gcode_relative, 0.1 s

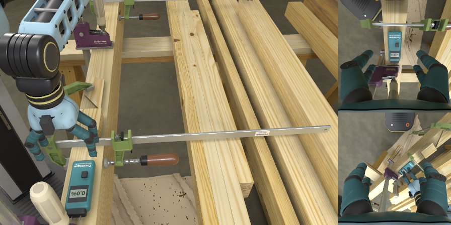R 398 -82 1242, 0 0 -100, 0 100 0, 112, tips 19 -66 131, 19 66 131, -19 66 131, -19 -66 131. L 535 23 1055, 1 0 -100, 70 71 1, 89, tips 19 53 131, 19 -53 131, -19 -53 131, -19 53 131. Camera 924 -114 1515, -45 54 -71, 76 65 1

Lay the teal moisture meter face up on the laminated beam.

T2 G91 G1 X0.0 Y0.0 Z0.0 A0.0 B0.0 C0.0 S89.9
